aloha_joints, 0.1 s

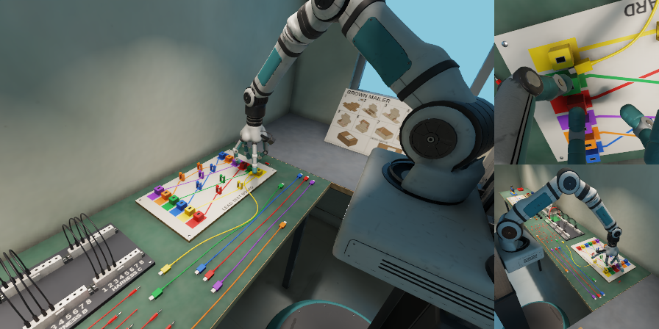R joints 25 50 93 -1 38 -41, 569 -240 844, -3 0 -100, 96 28 -3, 49, tips 0 -20 147, 112 -36 129, 34 46 147, -12 17 147, -112 -36 129. Torso joints 735. Base. Camera 162 532 1367, 41 -74 -54, -85 -52 7
[0.437, 0.879, 1.624, -0.016, 0.670, -0.710, 0.31, 0.000, -0.020, 0.147, 0.112, -0.036, 0.129, 0.034, 0.046, 0.147, -0.012, 0.017, 0.147, -0.112, -0.036, 0.129, 0.735, 0.000, 0.000, 0.000]

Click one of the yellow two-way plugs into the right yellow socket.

[0.429, 0.926, 1.606, -0.025, 0.650, -0.722, 0.31, 0.000, -0.021, 0.147, 0.112, -0.036, 0.130, 0.033, 0.046, 0.147, -0.012, 0.016, 0.146, -0.112, -0.036, 0.130, 0.735, 0.000, 0.000, 0.000]
